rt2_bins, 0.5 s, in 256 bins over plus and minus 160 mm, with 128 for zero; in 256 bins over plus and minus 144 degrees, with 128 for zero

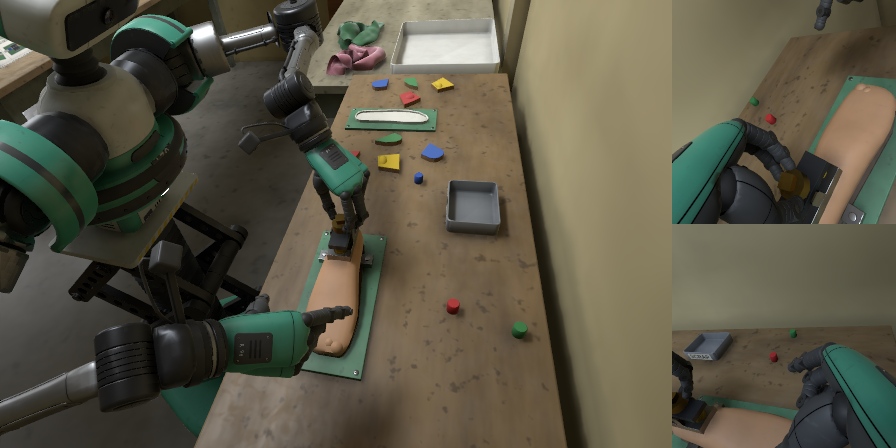R 470 -245 154, 2 77 -64, 100 -2 0, 72, tips 15 -12 123, 15 106 124, 6 43 75, -10 40 67, -21 39 59. L 474 -41 119, -1 -1 -100, -85 53 0, 23, tips 16 -27 124, 23 -67 124, 7 -64 125, -10 -42 57, -22 -41 52. Base. Camera 626 -513 595, -23 68 -70, 97 22 -11

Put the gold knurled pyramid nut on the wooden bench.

0 128 128 128 128 128 128 65 128 128 128 128 128 128 128 128 128 128 128 128 128 128 128 128 128 130 128 128 156 192 128 141 131 128 123 129 128 121 130 128 128 128 128 128 128 128 128 128
